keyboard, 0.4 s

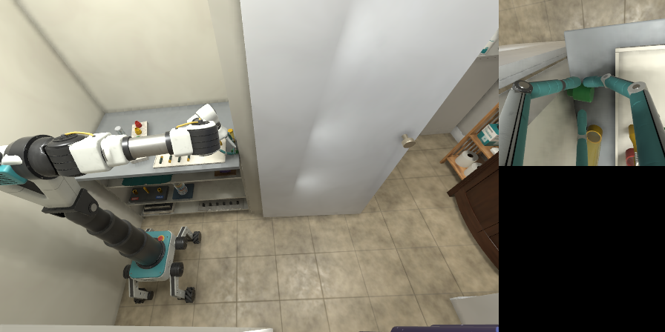R -186 964 805, 26 96 -2, -79 23 56, 33, tips 0 -8 200, 7 5 200, -44 26 200. Base. Camera 998, -8 81 59, 100 9 0

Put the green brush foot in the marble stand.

> f7 w3
